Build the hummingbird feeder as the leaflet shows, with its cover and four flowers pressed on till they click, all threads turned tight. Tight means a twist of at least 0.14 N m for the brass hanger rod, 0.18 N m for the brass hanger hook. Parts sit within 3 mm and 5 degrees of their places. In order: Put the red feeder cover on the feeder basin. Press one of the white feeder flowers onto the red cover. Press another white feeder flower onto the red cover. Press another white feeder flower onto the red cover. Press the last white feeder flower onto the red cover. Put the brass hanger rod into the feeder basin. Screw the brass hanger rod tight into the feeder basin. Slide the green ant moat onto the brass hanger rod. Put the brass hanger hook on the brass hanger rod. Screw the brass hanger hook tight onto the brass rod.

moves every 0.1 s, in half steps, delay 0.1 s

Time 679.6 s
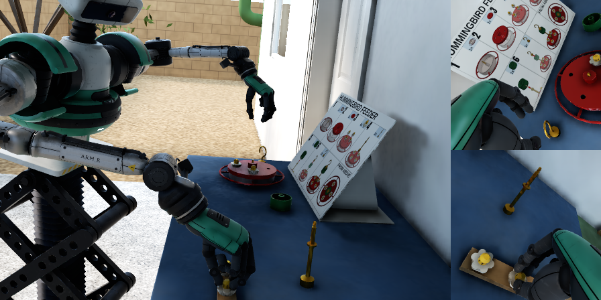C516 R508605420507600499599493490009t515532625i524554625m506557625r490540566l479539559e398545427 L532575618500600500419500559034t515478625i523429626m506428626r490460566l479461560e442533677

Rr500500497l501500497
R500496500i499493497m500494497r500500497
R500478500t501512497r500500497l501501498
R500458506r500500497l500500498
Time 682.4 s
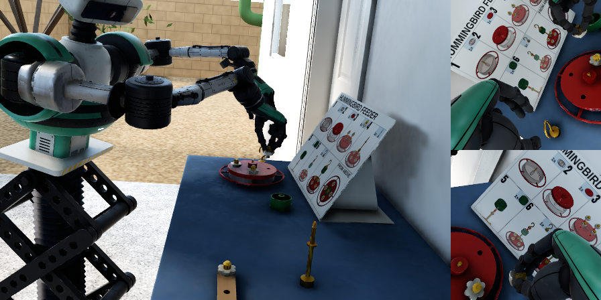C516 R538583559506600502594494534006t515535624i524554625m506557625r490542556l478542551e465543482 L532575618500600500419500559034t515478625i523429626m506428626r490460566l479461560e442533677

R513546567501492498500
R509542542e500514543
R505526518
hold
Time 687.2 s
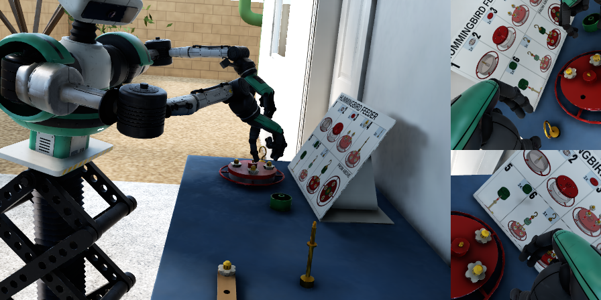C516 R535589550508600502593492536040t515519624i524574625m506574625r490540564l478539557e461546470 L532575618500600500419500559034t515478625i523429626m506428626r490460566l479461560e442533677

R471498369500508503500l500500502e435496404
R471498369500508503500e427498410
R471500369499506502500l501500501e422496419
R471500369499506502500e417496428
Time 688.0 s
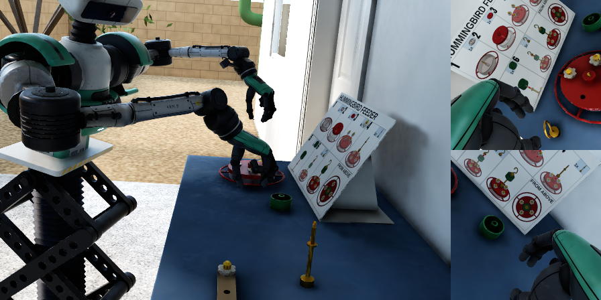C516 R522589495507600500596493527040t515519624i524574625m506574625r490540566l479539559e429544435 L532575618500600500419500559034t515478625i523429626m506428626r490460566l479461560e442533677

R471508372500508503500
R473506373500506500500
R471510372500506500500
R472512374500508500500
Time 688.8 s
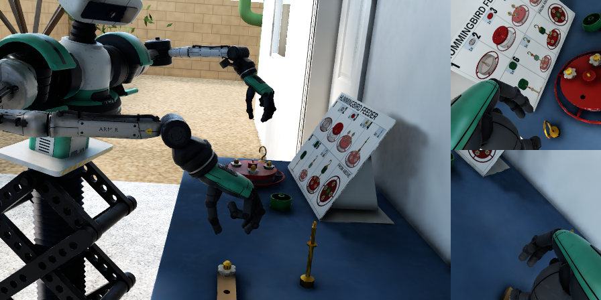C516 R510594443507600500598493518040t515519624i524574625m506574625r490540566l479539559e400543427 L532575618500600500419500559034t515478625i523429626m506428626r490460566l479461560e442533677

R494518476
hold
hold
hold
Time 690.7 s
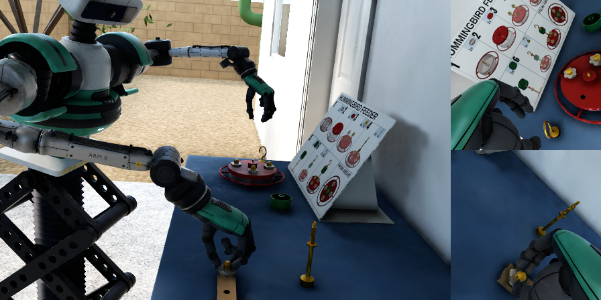C516 R508605435507600501598493516016t515530624i524560625m506560626r490540566l479539559e399544427 L532575618500600500419500559034t515478625i523429626m506428626r490460566l479461560e442533677

Rt500504500i500494500m500495500
Rt500504500i500494500m500499500
Rt500501500i499497500m500498499
Rt500506498i499498498m500496497r500500499
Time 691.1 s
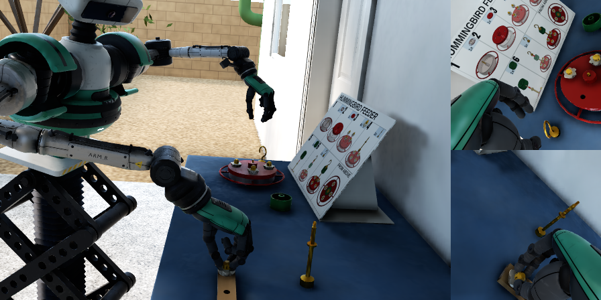C516 R508605436507600501598493516009t515532625i524555626m506557626r490540566l479539559e399544427 L532575618500600500419500559034t515478625i523429626m506428626r490460566l479461560e442533677

Rt501510497i498496498m500493497r500500497l500500497
Ri499497498m500495498
Rr500500497
Rt501508498m500495498r500500497l501501498
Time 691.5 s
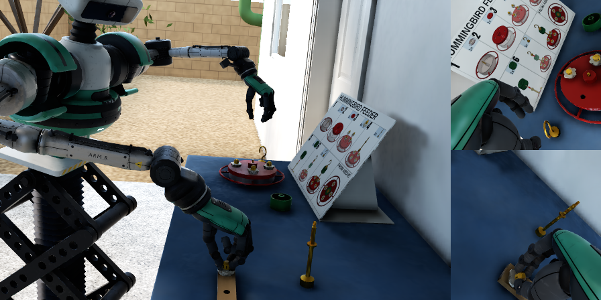C516 R508606436507600501598493516007t515533624i524554625m506556626r490540564l479539557e399544427 L532575618500600500419500559034t515478625i523429626m506428626r490460566l479461560e442533677

Rl501501498
R500490500r500500497l500501498 L500484500
R500470500 L500454500
R501452511r500501497l500500498 L500426500
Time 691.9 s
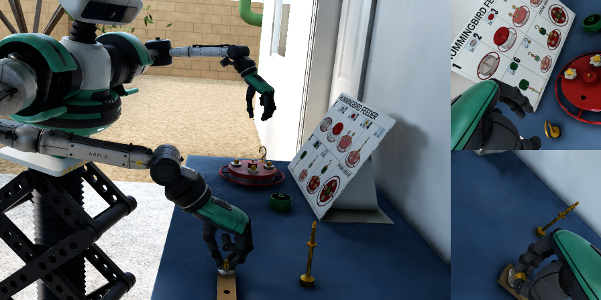C516 R508605436507600501598493516007t516533624i524555625m506556626r490540561l479540555e399544427 L532574618500600500419500559034t515478625i523429626m506428626r490460566l479461560e442533677

R504444532500496500500 L500410500
R508442558500494500500r500501498l500501498 L500412500
R511442584500490500500 L501426498
R514442605500488500500t500509497r500501498l500501498 L501452498
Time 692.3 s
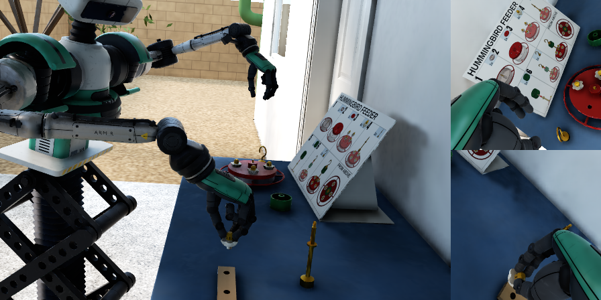C516 R510592445507600502598493519007t516533624i524555625m507556626r490541558l478541552e399543426 L532555618500600500419500559034t515478625i523429626m506428626r490460566l479461560e446534676

R515446619500488500500 L500478500
R514452624500488500500t500510497i499496499r499501499e557490510
R514462627502488501500t500511496i499495498m499494497r499502499e565490514
R516468628502488501500t500512496m499493497e569492518
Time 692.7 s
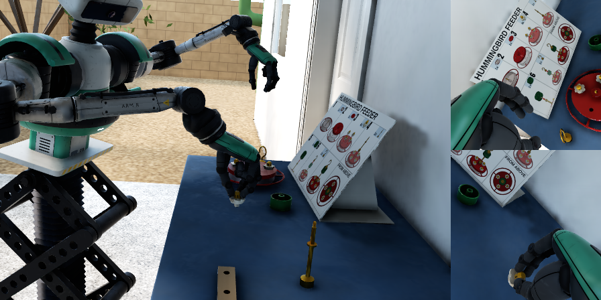C516 R513583467507600502596493527007t516534624i524555625m507556626r490542556l478542551e408541428 L532550618500600500419500559034t515478625i523429626m506428626r490460566l479461560e449535675

R517474629500488500500t500508498i499496499m500495498r500501500e578496526
R516480631500488500500i499497499m500495498e585496534
R516486631500488500500e585496540
R516490631500488500500e585496548
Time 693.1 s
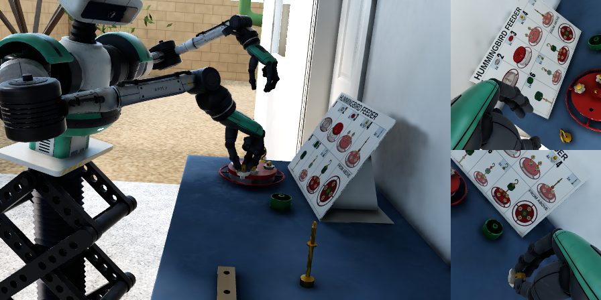C516 R517577494506600502593493535007t516534624i524555625m506556626r490543556l478542551e425540433 L532550618500600500419500559034t515478625i523429626m506428626r490460566l479461560e449535675

R516494631501488498500e583496557
R515498632501488498500e582496567
R515502632501488498500t500509497e579498574
R516506634501488498500t500511496i499495498m500494497e575500584
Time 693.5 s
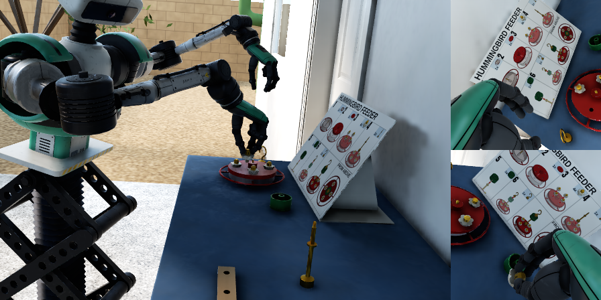C516 R521576527506600503589493544007t516534624i524555625m506556626r490543556l478542551e443539445 L532550618500600500419500559034t515478625i523429626m506428626r490460566l479461560e449535675

R517512632501488498500t500512496m500493497e568502589
R516518631500488500500
R516524628501488498500
R516528628501488498500
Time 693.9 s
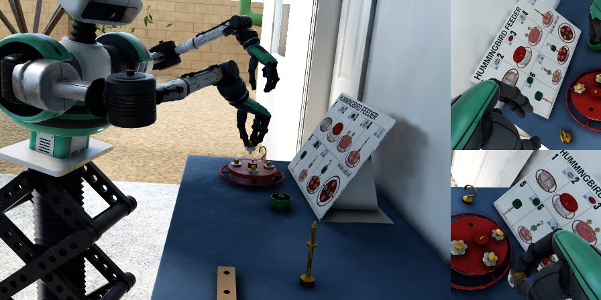C516 R525579555505600503585494552006t516534624i524554625m507556626r490543556l478542551e459539464 L532550618500600500419500559034t515478625i523429626m506428626r490460566l479461560e449535675

R516538625501488498500e534514607
R515542617501488498500e524514603
R513546601501490498500
R509548577501492498500
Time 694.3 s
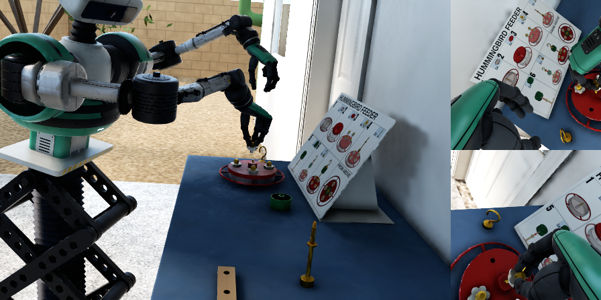C516 R529586578505600503581494559006t516534624i524554625m507556626r490543556l478542551e466542487 L532550618500600500419500559034t515478625i523429626m506428626r490460566l479461560e449535675

R509544550503494497500
R506534527
hold
R500504500t499510497i499496499m499494497
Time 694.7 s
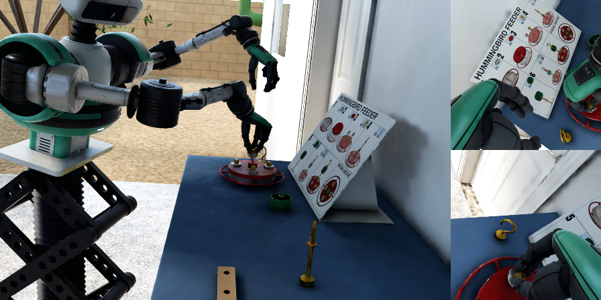C516 R530595591505600504578493563006t516534624i524554625m507556626r490543556l478542551e467547500 L532550618500600500419500559034t515478625i523429626m506428626r490460566l479461560e449535675

Rt499508498i499497499
hold
Rm500495498
hold
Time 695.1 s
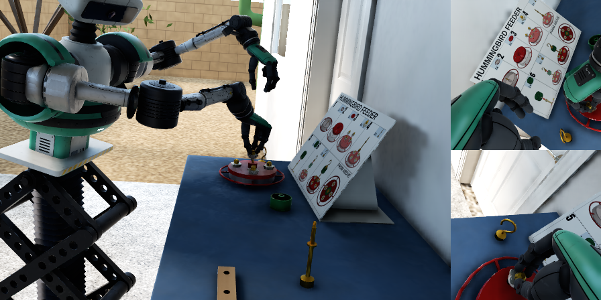C516 R530596591506600504578493562007t515533624i524554625m506556625r490543556l478542551e467547500 L532550618500600500419500559034t515478625i523429626m506428626r490460566l479461560e449535675

R500498497
hold
hold
R500500500
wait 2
R497502503496500502500
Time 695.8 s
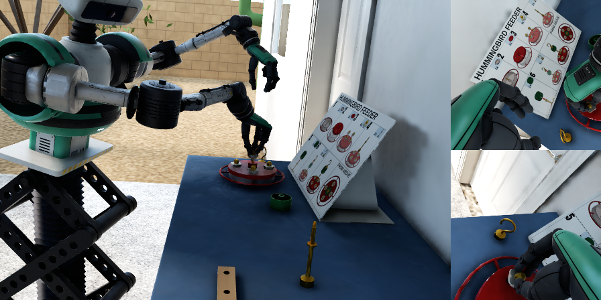C516 R530596591506600505578493562007t515534624i524555625m506556626r490543556l478542551e467547499 L532550618500600500419500559034t515478625i523429626m506428626r490460566l479461560e449535675

R498504506493500502500
R499508504
R499510502498500499500
R499510502
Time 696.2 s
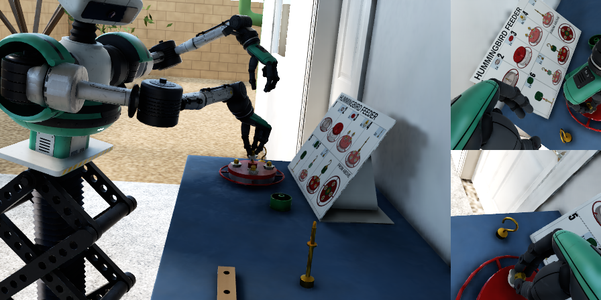C516 R530597591505600501578495563007t515534624i524555625m506556626r490543556l478542551e467547501 L532550618500600500419500559034t515478625i523429626m506428626r490460566l479461560e449535675

R500510500
R500510500
R500506500
hold
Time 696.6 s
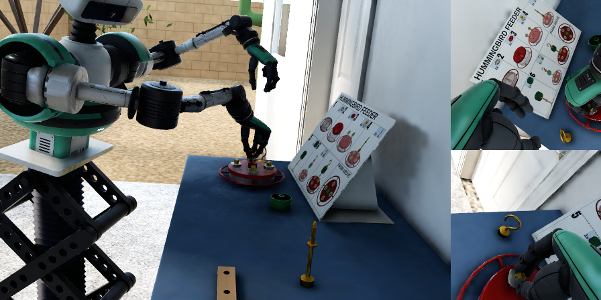C516 R530599591505600501578495563007t515534624i524555625m506556626r490543556l478542551e467548502 L532550618500600500419500559034t515478625i523429626m506428626r490460566l479461560e449535675

R498500499
R498500499
hold
R500500500
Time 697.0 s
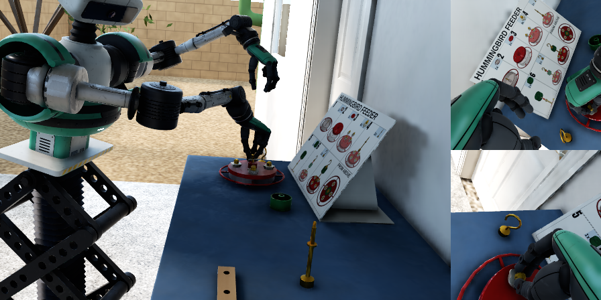C516 R530599591505600501578495563007t515534624i524555625m506556626r490543556l478542551e467549502 L532550618500600500419500559034t515478625i523429626m506428626r490460566l479461560e449535675

R500506500
R499514502
R500516500
R498520499t500510497m500494497
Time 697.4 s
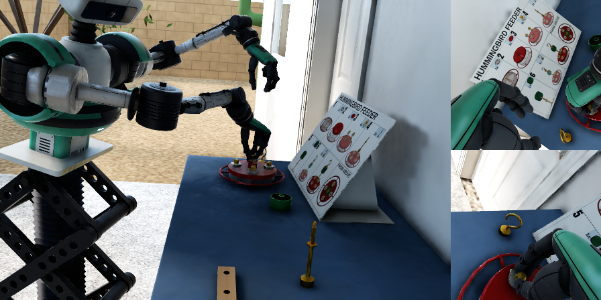C516 R530600591506600501578495563007t515533624i524554625m506556626r490543556l478542551e467549502 L532550618500600500419500559034t515478625i523429626m506428626r490460566l479461560e449535675

R500522500t501511497
Rt501512496i499497499m499493497
R500518500i498494498m499493497
hold
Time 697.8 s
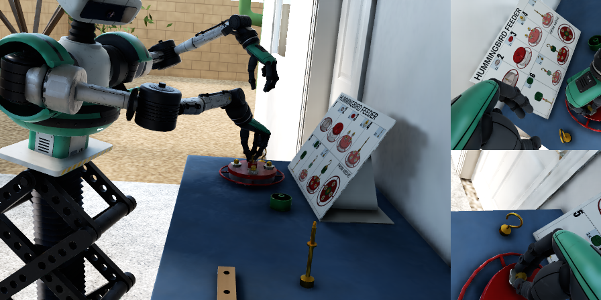C516 R530601591506600502578494563006t515534624i524554625m506556625r490543556l478542551e467549502 L532550618500600500419500559034t515478625i523429626m506428626r490460566l479461560e449535675

hold
hold
R500514500t501509498i499496499m500495498
R500508500t500503499i500499499m500498499
R500504500t500499500i500501500m500501500
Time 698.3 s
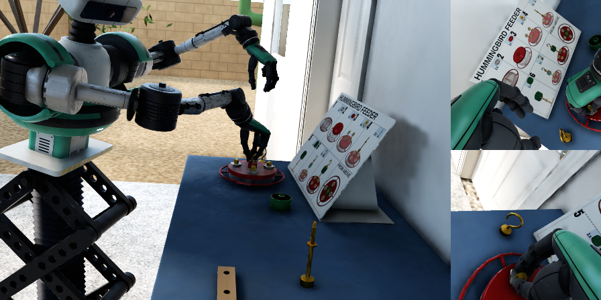C516 R530601591506600501578495563006t514534624i523554625m506556625r490543556l478542551e467549502 L532550618500600500419500559034t515478625i523429626m506428626r490460566l479461560e449535675

R500498500t500498500i500501500m500501500e500492497
R497480500t500498500i500502500m500502500e503484497
R497462497t500498500i500503500m500502500e502480491
R493456481t500495500i500507500m500507500r500499501l500499501e501480472
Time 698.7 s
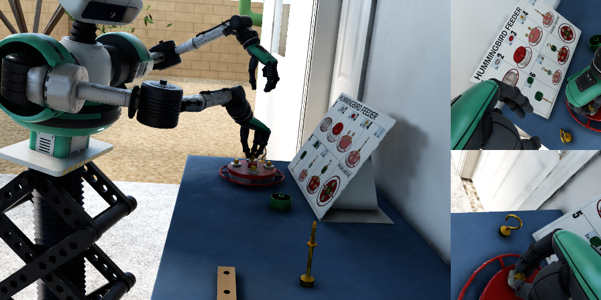C516 R530598592505600501578495563011t514531624i523556625m506558625r490543556l478542551e467548502 L532550618500600500419500559034t515478625i523429626m506428626r490460566l479461560e449535675

R483458459i500509500m500508500r500499502e501480453
R473462434t501498500i500508500r500498506l500499504e496482422
R463470412r500499504l501497505e489486403
R456476395500500503500r500499507l501499506e478490388
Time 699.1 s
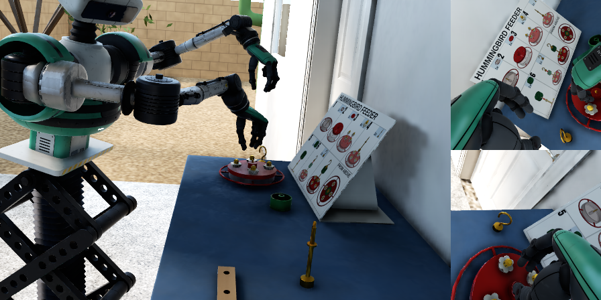C516 R526590584506600501578494563023t514527624i523564625m506565625r490542558l478541552e467544491 L532550618500600500419500559034t515478625i523429626m506428626r490460566l479461560e448535675

R451476386499500504500m501500500e465490385
R448480380r500499503l500501503e454492385
R448482380r500500502l500500502e443494389
R449488379497498503500e433496394
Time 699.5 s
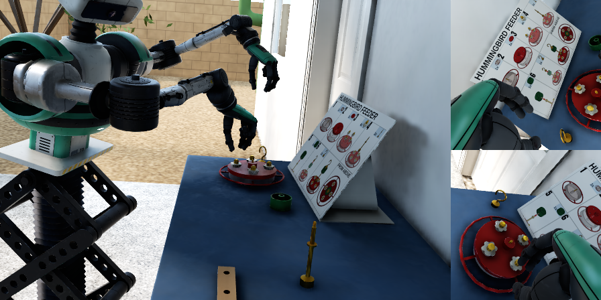C516 R515585557505600502578495562024t515528624i523566625m507566625r490540565l478540559e460542467 L532550618500600500419500559034t515478625i523429626m506428626r490460566l479461560e448535675

R449488379r500500501e422494400
R449490379499500504500e411496407
R446490379499500504500e402496414
R446494379498500506500e394496424
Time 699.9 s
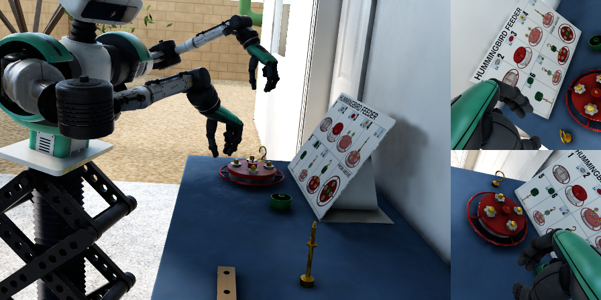C516 R503582531504600501578496563023t515528624i523566625m507566625r490540566l478539560e443541445 L532550618500600500419500559034t515478625i523429626m506428626r490460566l479461560e448535675

R449494379e385496434
R449496379e377494446
R449498379
R449500379499500504500
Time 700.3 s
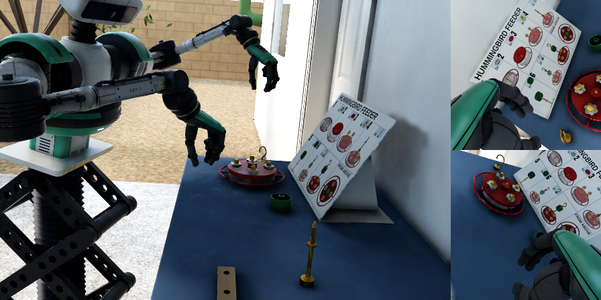C516 R492581506503600501578498562023t515528624i523566625m507566625r490540566l478539560e418540430 L532550618500600500419500559034t515478625i523429626m506428626r490460566l479461560e448535675

R451502383
R455504394
R461504405
R471502424
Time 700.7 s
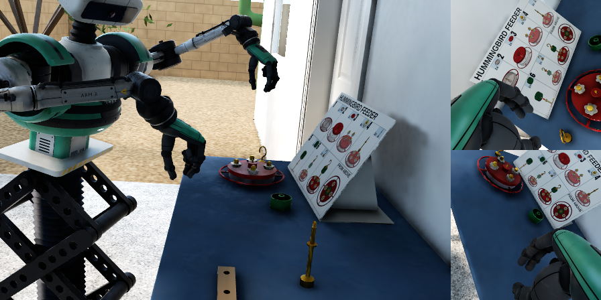C516 R481582482501600501578499562023t515528624i523566625m507566625r490540566l478539560e392539426 L532550618500600500419500559034t515478625i523429626m506428626r490460566l479461560e449535675

R476502445497500503500
R488502471
R496502489
R500500497
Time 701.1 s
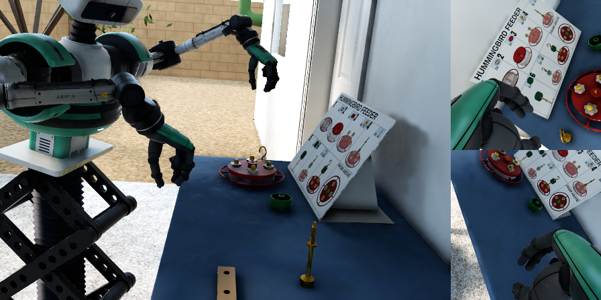C516 R477582473500600500578500563023t515528624i523566625m507566625r490540566l478539560e381538427 L532550618500600500419500559034t515478625i523429626m506428626r490460566l479461560e449535675

hold
hold
B500499505
B501498513
B501497522
